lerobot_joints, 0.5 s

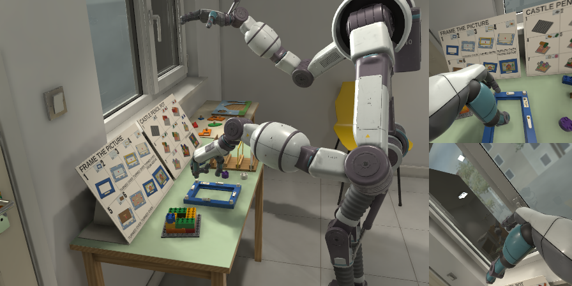R joints 55 20 -11 92 74 -55 43, 822 -78 1348, 7 98 -21, 98 -3 19, 119, tips 21 -14 152, 30 130 154, 6 130 155. L joints -9 42 5 119 23 -61 59, 511 426 844, 16 -27 -95, -83 -55 2, 38, tips 21 -18 153, 22 -98 155, 8 -55 93. Torso joints 558. Camera -134 1556 1510, 44 -81 -38, -89 -46 -3
{"right_j1.pos": 54.6, "right_j2.pos": 20.2, "right_j3.pos": -11.2, "right_j4.pos": 92.4, "right_j5.pos": 74.1, "right_j6.pos": -55.0, "right_j7.pos": 43.2, "right_grip.pos": 100, "right_thumb_x.pos": 21.3, "right_thumb_y.pos": -13.6, "right_thumb_z.pos": 151.9, "right_index_x.pos": 29.9, "right_index_y.pos": 129.6, "right_index_z.pos": 153.6, "right_middle_x.pos": 5.8, "right_middle_y.pos": 130.2, "right_middle_z.pos": 154.5, "left_j1.pos": -9.0, "left_j2.pos": 42.4, "left_j3.pos": 5.1, "left_j4.pos": 119.1, "left_j5.pos": 23.2, "left_j6.pos": -61.2, "left_j7.pos": 59.3, "left_grip.pos": 32, "left_thumb_x.pos": 21.3, "left_thumb_y.pos": -17.9, "left_thumb_z.pos": 153.1, "left_index_x.pos": 21.9, "left_index_y.pos": -98.3, "left_index_z.pos": 154.8, "left_middle_x.pos": 8.4, "left_middle_y.pos": -54.5, "left_middle_z.pos": 92.8, "t1.pos": 557.8}

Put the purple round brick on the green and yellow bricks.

{"right_j1.pos": 54.7, "right_j2.pos": 20.2, "right_j3.pos": -11.2, "right_j4.pos": 92.4, "right_j5.pos": 74.1, "right_j6.pos": -55.1, "right_j7.pos": 43.2, "right_grip.pos": 100, "right_thumb_x.pos": 21.2, "right_thumb_y.pos": -13.5, "right_thumb_z.pos": 151.9, "right_index_x.pos": 30.0, "right_index_y.pos": 129.5, "right_index_z.pos": 153.6, "right_middle_x.pos": 5.7, "right_middle_y.pos": 130.2, "right_middle_z.pos": 154.5, "left_j1.pos": -1.0, "left_j2.pos": 43.5, "left_j3.pos": -10.0, "left_j4.pos": 120.4, "left_j5.pos": 27.3, "left_j6.pos": -56.0, "left_j7.pos": 47.6, "left_grip.pos": 32, "left_thumb_x.pos": 21.4, "left_thumb_y.pos": -18.2, "left_thumb_z.pos": 153.1, "left_index_x.pos": 21.9, "left_index_y.pos": -97.8, "left_index_z.pos": 154.8, "left_middle_x.pos": 8.9, "left_middle_y.pos": -54.0, "left_middle_z.pos": 92.4, "t1.pos": 557.2}
